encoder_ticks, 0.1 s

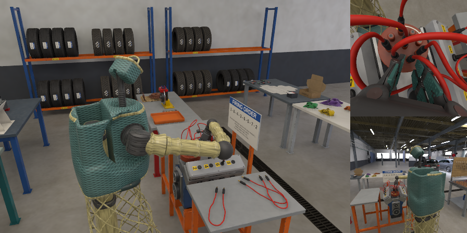R joints 77 17 92 86 -78 -79 -74, 693 166 122, -33 29 -90, 64 76 1, 28. Torso joints 828. Base. Camera -282 -1453 1128, 39 84 -37, 90 -43 -1
2924,2238,3092,3026,1165,1154,1208,28,828,0,0,2048

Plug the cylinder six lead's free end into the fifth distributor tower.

2944,2244,3100,3020,1187,1134,1202,28,828,0,0,2048
